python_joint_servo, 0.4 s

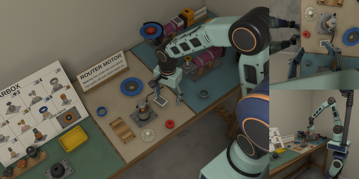R joints 10 16 16 122 -6 43 -99, 418 35 128, 0 0 -100, 94 34 0, 88. Torso joints 429. Base. Camera -111 485 1118, 53 -30 -80, -59 -80 -10
arm.servo_j([0.167, 0.273, 0.287, 2.127, -0.109, 0.759, -1.726])
arm.gripper.move(0.088)
torso.move(0.429)
base.move(0.000, 0.000, 0.000)

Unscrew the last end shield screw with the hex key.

arm.servo_j([0.028, 0.416, 0.252, 1.905, -0.141, 0.839, -1.428])
